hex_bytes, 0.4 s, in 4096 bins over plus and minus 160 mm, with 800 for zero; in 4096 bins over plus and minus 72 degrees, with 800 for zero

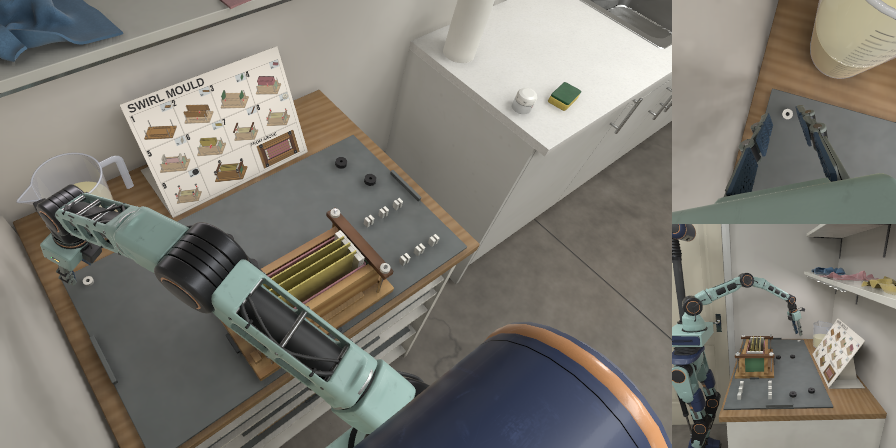R -486 965 535, -30 95 13, 39 -1 92, 44. Base. Camera 1052, 6 82 57, 100 -8 0

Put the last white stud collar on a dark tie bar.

7B08028E1800800800AEC800800800
